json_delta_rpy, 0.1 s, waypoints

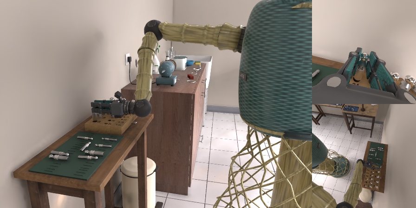R 808 -251 117, 94 -33 -4, -33 -94 0, 23. Camera 631 942 510, -9 -95 -31, -100 9 0

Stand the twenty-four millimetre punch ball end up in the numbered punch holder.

{"arm": {"position": {"x": -0.3, "y": 0.1, "z": 1.3}, "rotation": {"roll": 0.0, "pitch": 0.1, "yaw": 0.0}, "grip": 0.00}}
